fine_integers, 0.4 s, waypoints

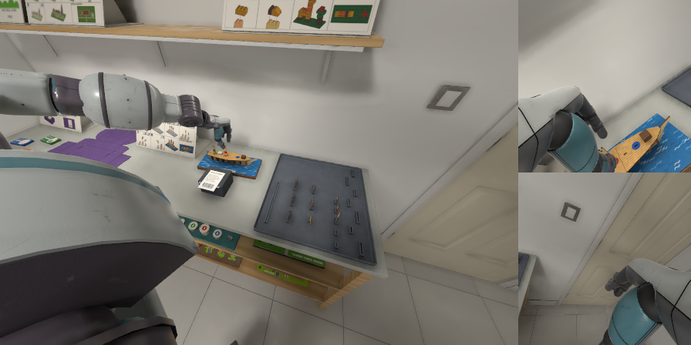R 648 -245 497, 0 0 -100, 100 0 0, 119, tips 21 -14 152, 30 130 154, 6 130 155. L 520 675 177, 12 3 -99, -89 -43 -12, 15, tips 21 -34 153, 23 -85 155, 9 -54 93. Base. Head 48 44. Camera 174 61 641, 49 53 -69, 74 -68 0
64821,-24545,49658,-22196,-22219,-15,11900,2126,-1356,15191,2995,12957,15361,573,13025,15452,52044,67465,17720,-25800,16216,-1309,1472,2135,-3415,15320,2267,-8454,15499,876,-5400,9313,0,0,0,8294,7675

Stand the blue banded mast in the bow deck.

64809,-24621,49620,-22194,-22215,-26,11900,2124,-1353,15192,2996,12954,15362,572,13023,15453,55609,53062,16834,-22593,20697,-1332,1406,2153,-3441,15324,2266,-8343,15495,872,-5405,9239,-20,-25,-2,8292,7674
